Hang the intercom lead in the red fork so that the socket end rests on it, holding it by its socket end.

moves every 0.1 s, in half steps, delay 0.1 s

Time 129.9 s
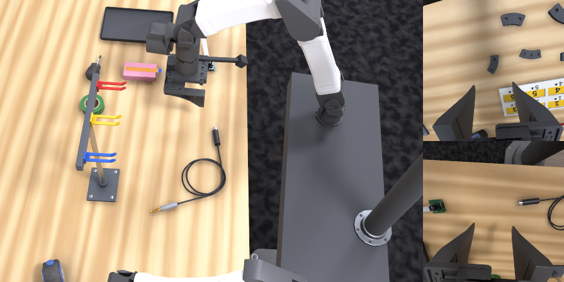C558 R516764450500600500486500401075 L495764301499600501487501401075

hold
R501498497498506501500
R505498493497514504496
R510498485494526506500
R513496482493534508500
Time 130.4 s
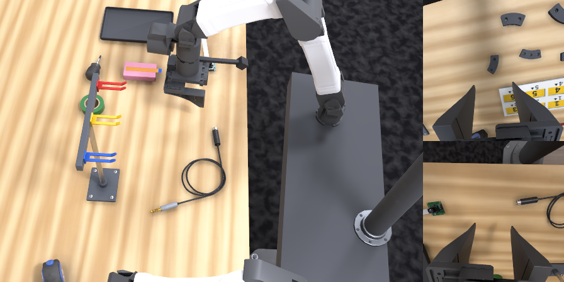C558 R516764449499600498481498402071 L495764301499600501487501401075

R513496477491540509500
R512496475491542509495
R512498475491542509500
R513500477491542509500
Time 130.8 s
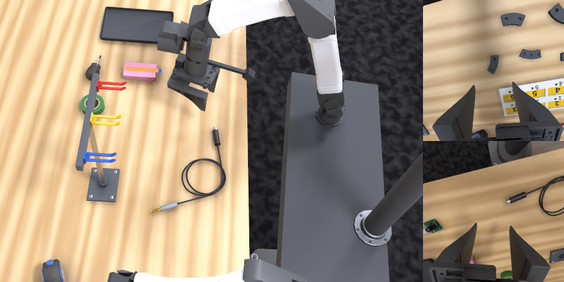C558 R519763445493600494457492410066 L495764301499600501487501401075

R514502476491542509500
R513504474491540509495
R513504474491540509500
R512504475491540509497
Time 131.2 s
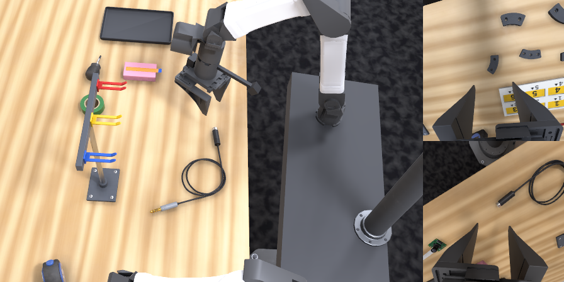C558 R521764440486599492436484425061 L495764301499600501487501401075

R513504474491542509500
R512506473491540509500
R513508474491540509500
R513508477491540509495
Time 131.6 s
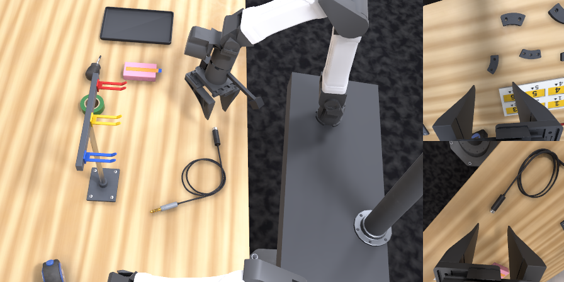C558 R524765435478597492419477446058 L495764301499600501487501401075

R514510479491542509500
R512510480491542509500
R510512481493538508500
R509512484493534508497
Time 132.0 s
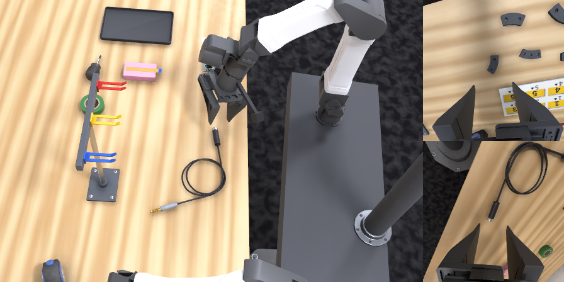C558 R526767431471595493409470471053 L495764301499600501487501401075

R508512486495526507500
R508512489496518505500
R503508494499510503500
R501504497
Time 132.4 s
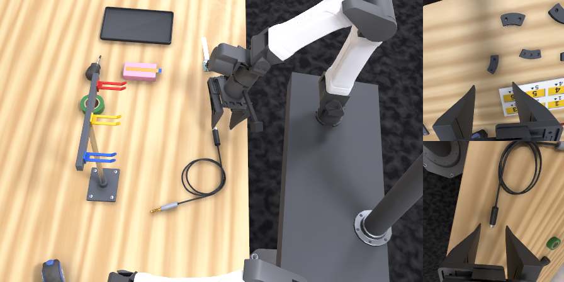C558 R528770429466594495407466486050 L495764301499600501487501401075

hold
hold
R500502500500500500486
R497516504497504499500
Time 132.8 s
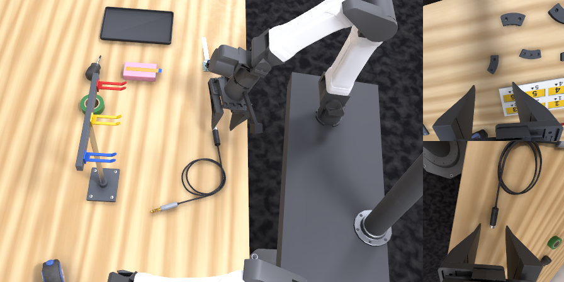C558 R528770429466594496407466487048 L495764301499600501487501401075

R493534504495506498489
R491546505492506498500
R489546504492506498496
R490536499
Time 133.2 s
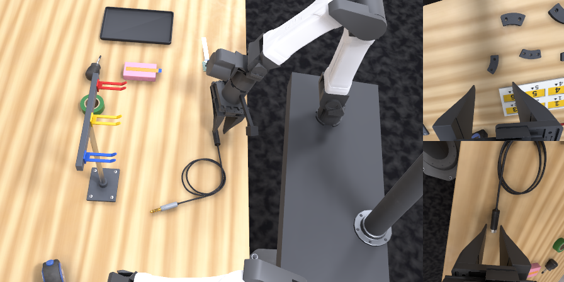C558 R526776429467594493406466491022 L495764301499600501487501401075

R494524497
R497514499
R500500500500500500500 L500500500
hold
R501500497
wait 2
R500500500500500500478
hold
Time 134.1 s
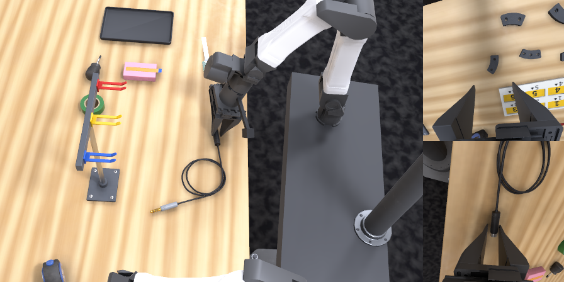C558 R525778429467594493406466492022 L495764301499600501487501401075

hold
hold
hold
hold
R499474498508498502500
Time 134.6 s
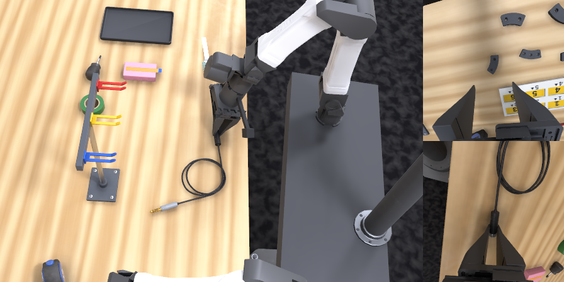C558 R525778429467594492406466492014 L495764301499600501487501401075

R497446499517496507500
R494414501527494512500
R491398505535494515500
R493390504537494514500
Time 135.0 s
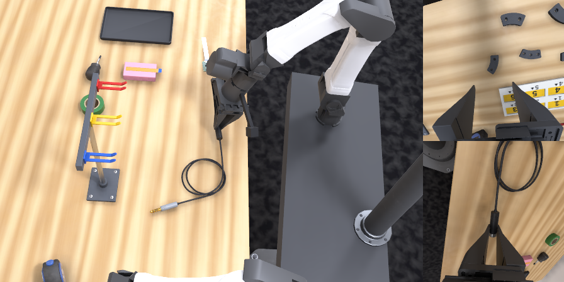C558 R525768429463593503408464485014 L495764301499600501487501401075

R495388503537494514500
R496388502537494514500
R498388501539494513500
R496386502539494513500
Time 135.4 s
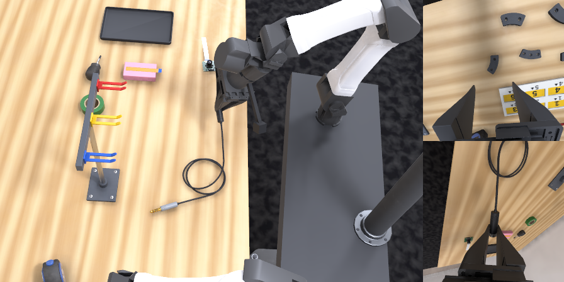C558 R524748430455586524412462472014 L495764301499600501487501401075

R494386501539492513500
R490388499538492511500
R486390496538492511500
R483390493539492513500
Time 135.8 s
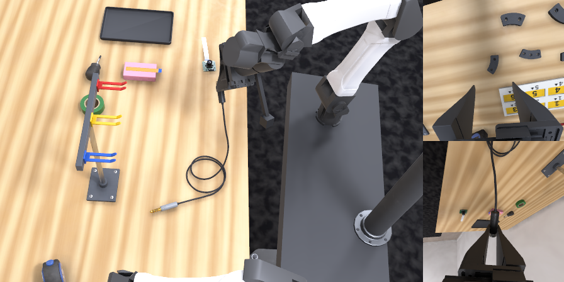C558 R523727430448574542416465458014 L495764301499600501487501401075

R482390492541492512500
R478390489541492512500
R473392485539492513500
R468394483539492513500
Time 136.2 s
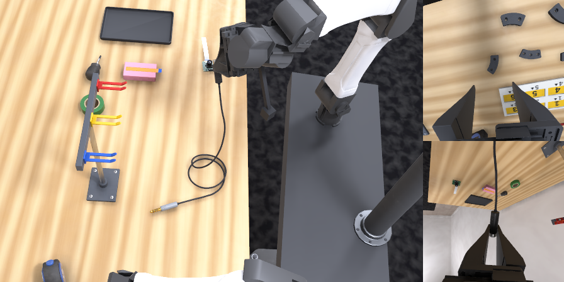C558 R519707428440557556421471445014 L495764301499600501487501401075

R463396479539492513500
R457396476539494513500
R450400470538494516500
R440410465538494516500
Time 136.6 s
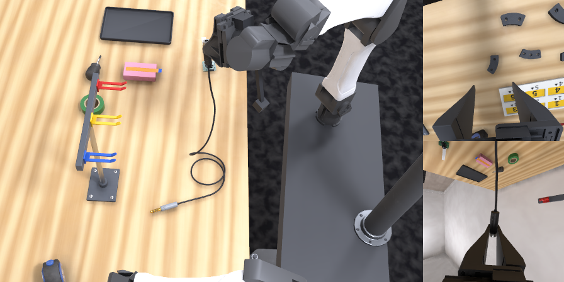C558 R511688424433537565426480436014 L495764301499600501487501401075

R432424462539492513500
R422440458539492513500
R418464458539494513500
R415506465536496512500
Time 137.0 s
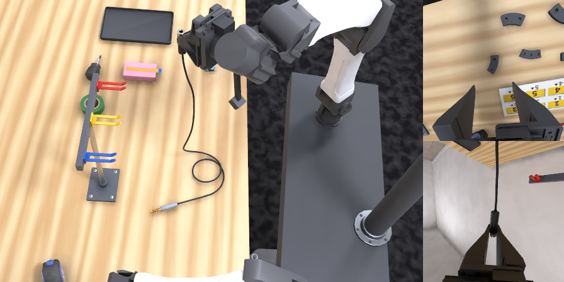C558 R498675416427514567431491428014 L495764301499600501487501401075

R416548475533496510500
R435568485522498506500
R453568498
R472552504
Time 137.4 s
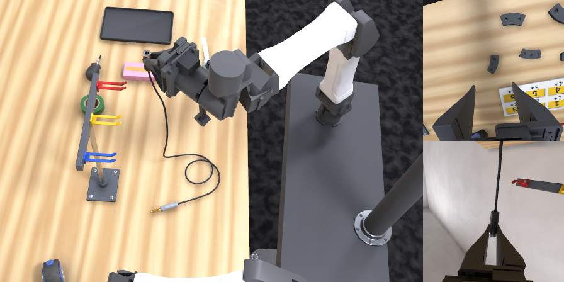C558 R483685411425498566434502425014 L495764301499600501487501401075

R484540504497502504500
R492524502
R496516500
R496510500
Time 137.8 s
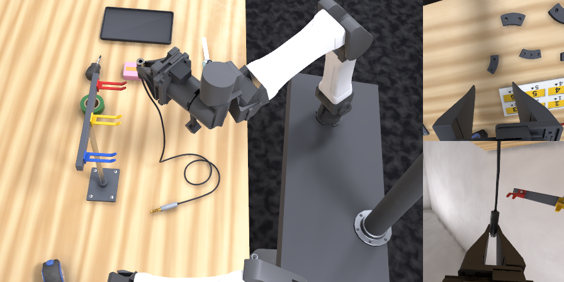C558 R480690412426497567433500426014 L495764301499600501487501401075

hold
R493510499499500498500
R484516495495500498500
R471520493490500499500
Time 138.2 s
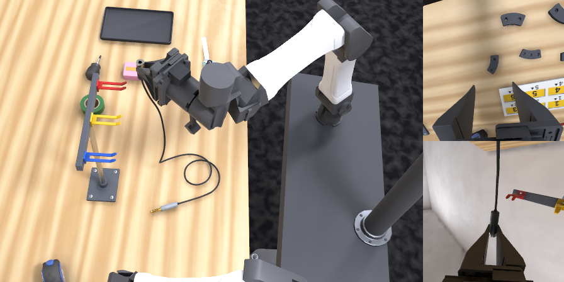C558 R480691412426498567433500426014 L495764301499600501487501401075

R465514494
R463506500
R464504501
R462504502
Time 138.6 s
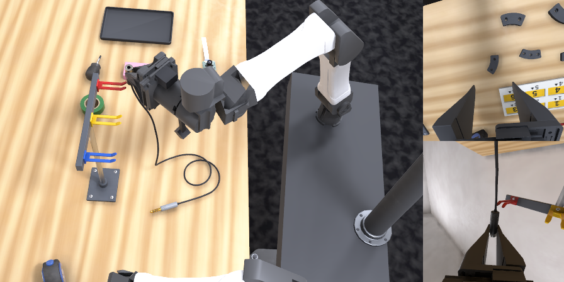C558 R474694411426501567433498426014 L495764301499600501487501401075

R462508502
R462512502
R466514500
R470514500
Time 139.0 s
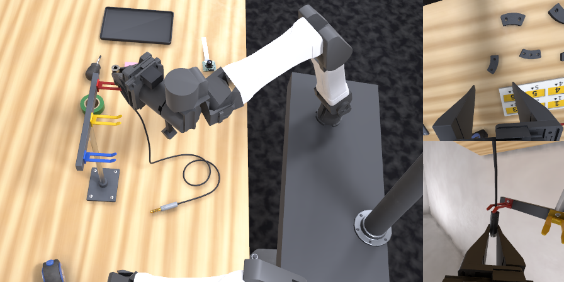C558 R467696412426501567433497426014 L495764301499600501487501401075

R478512501
R482510501
R486510503
R488512502
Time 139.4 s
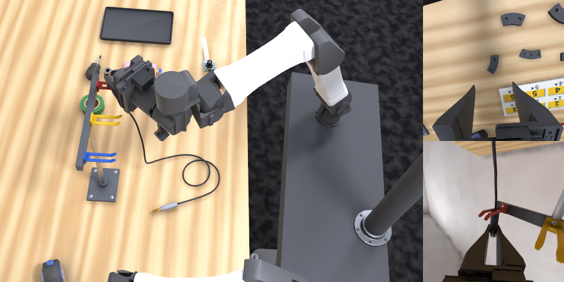C558 R464698412426501567433497426014 L495764301499600501487501401075

hold
hold
hold
R492512502499500498510
R492512502499500498504
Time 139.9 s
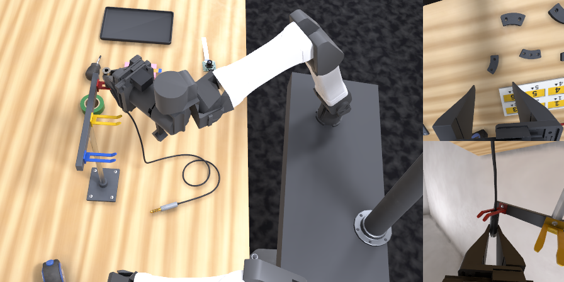C558 R464698412426501567433496426014 L495764301499600501487501401075

R494512501
hold
R495512498502498499514
hold
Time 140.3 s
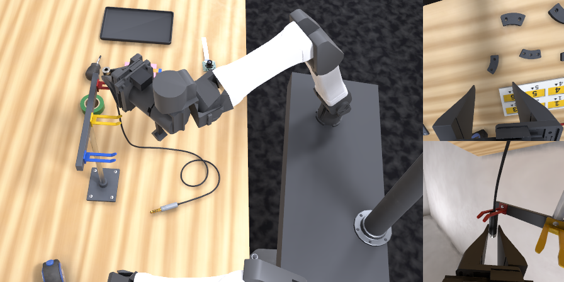C558 R463698412426501567433496426018 L495764301499600501487501401075

hold
hold
R504508495501500497507
R516506484499500498500
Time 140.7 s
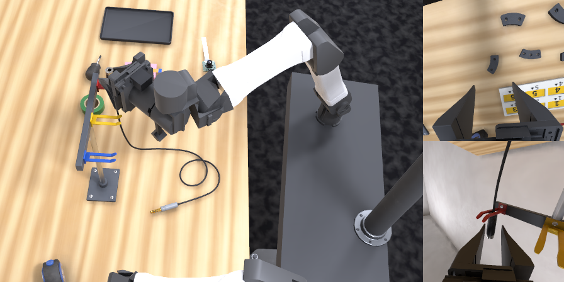C558 R463698412425501567433495426039 L495764301499600501487501401075

R535502472499500498511
R556496451
R570484441
R574476439
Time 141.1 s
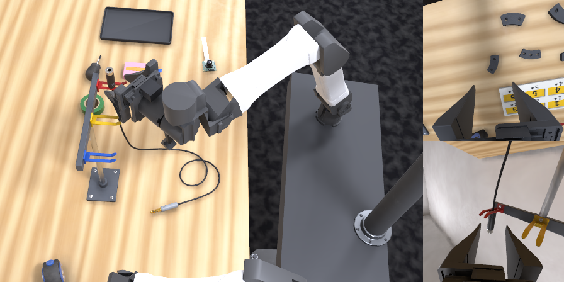C558 R470699405425502567433496425050 L495764301499600501487501401075

R565474448
R550474462
R535482476
R518486488501500502500
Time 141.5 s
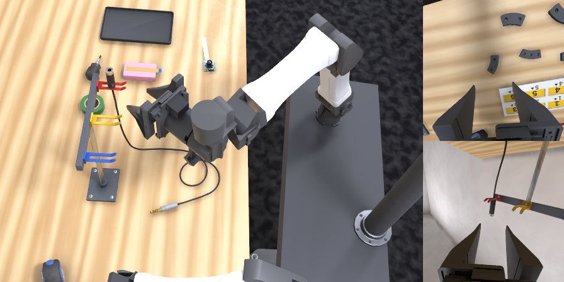C558 R481695396425502567433496425050 L495764301499600501487501401075

R507490496499500503500
hold
hold
hold
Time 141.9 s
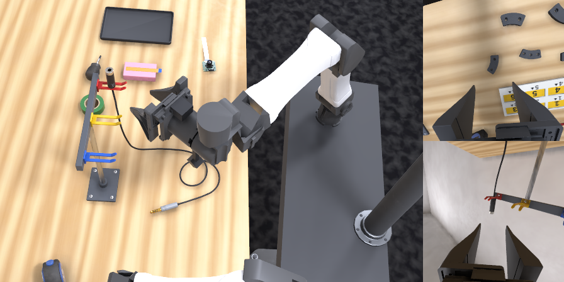C558 R482695395425501566434497425050 L495764301499600501487501401075

hold
hold
hold
hold
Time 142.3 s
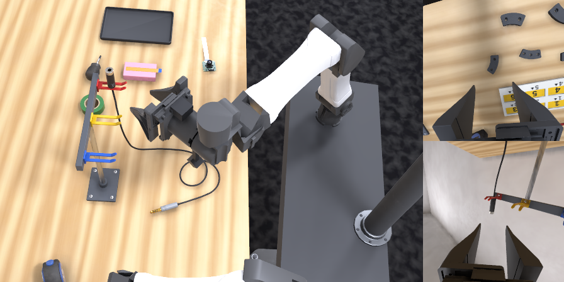C558 R482695395425501566434497425050 L495764301499600501487501401075

hold
hold
hold
hold
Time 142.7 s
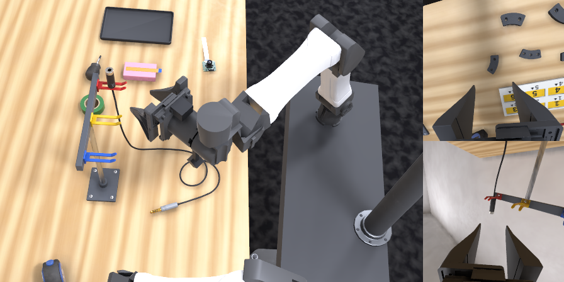C558 R482695395425501566434497425050 L495764301499600501487501401075

done
